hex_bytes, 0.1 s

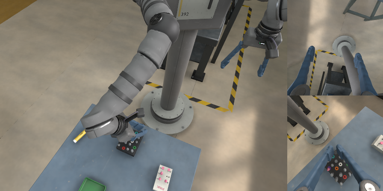R -8 660 279, 48 84 26, 47 1 -88, 9. L 384 504 471, 0 100 0, -95 0 31, 124. Camera 734, 0 83 56, 100 0 0

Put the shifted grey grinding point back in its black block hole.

7E480282C800800800ED8800800800800800800000
